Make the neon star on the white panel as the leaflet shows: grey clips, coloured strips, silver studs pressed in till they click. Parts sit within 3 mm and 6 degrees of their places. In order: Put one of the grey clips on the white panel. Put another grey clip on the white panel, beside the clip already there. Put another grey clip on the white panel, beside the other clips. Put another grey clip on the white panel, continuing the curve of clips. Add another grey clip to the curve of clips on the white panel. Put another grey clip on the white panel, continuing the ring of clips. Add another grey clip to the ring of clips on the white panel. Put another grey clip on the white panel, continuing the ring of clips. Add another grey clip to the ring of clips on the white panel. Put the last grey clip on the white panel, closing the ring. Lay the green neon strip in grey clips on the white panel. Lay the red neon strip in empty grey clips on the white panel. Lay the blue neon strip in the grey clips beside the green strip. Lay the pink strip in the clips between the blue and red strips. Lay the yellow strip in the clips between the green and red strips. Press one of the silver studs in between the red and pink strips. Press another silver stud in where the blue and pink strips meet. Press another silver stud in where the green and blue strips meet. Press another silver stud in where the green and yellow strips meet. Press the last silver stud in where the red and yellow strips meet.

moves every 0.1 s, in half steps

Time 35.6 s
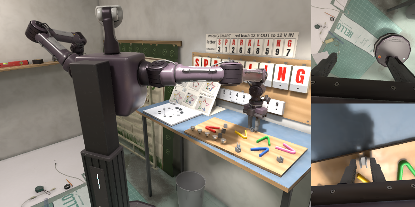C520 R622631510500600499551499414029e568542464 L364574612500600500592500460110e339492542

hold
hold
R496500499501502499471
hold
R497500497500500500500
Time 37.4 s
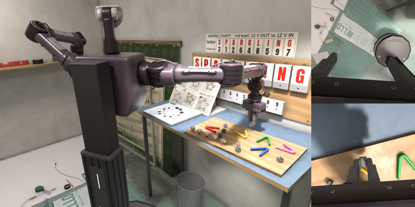C520 R620624511500600500547500412015e567542462 L364574612500600500592500460110e339492542

R478480513500508500500e502488504 Le501498499
R459490525500512500500e499488504
R438494544500518500500e499492504
R421500550500518500500e500496506
R416500556501518501500
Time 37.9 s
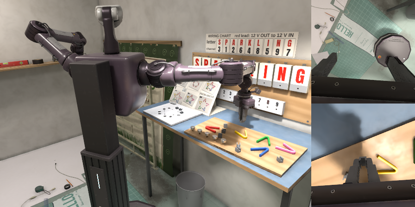C520 R608622521501600500536499407015e567541461 L364574612500600500592500460110e339492542

R416500559501518501500
R416500559501518501500
R416500559501518501500
R416500559500518500500
R416500559500518500500
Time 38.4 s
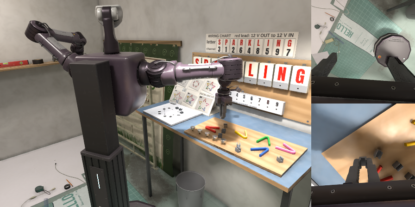C520 R586622537501600500519500402015e569537468 L364574612500600500592500460110e339491542

R416500559500518503500
R416500559501518501500
R416500556500518500500e502480558
R417498558500518500500e500476561
R419498559501518501500e494478567
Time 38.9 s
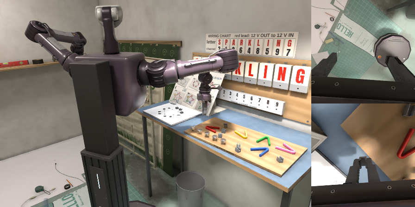C520 R563622554501600500502500400015e570531485 L364574612500600500592500460110e339492542

R417500558501518501500e491482567
R416500559500518500500
R416500559500518500500
R417502558500516500500
R423504554501516501500
